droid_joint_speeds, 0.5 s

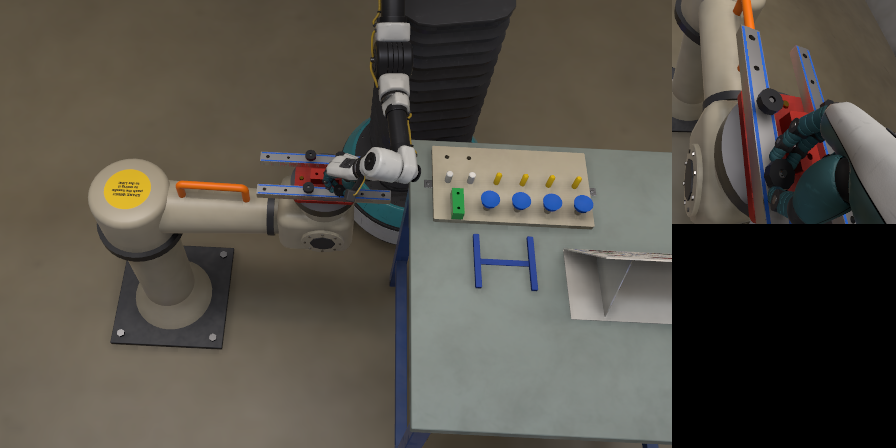R joints 43 5 45 -27 -111 125, 502 -373 908, 1 0 -100, -68 -73 0, 20, tips 11 29 123, 25 64 125, 6 65 125, -10 43 56, -22 41 51. Torso joints 441. Base. Camera 1456 -541 2524, -47 8 -88, 13 99 2

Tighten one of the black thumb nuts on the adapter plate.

[-0.02, 0.00, 0.03, -0.02, 0.03, -0.08, 0.62, -0.014, -0.050, 0.009, 0.003, 0.033, 0.005, 0.001, 0.029, 0.006, 0.000, -0.001, 0.006, -0.002, 0.002, 0.005, 0.000, 0.000, 0.000, 0.000]
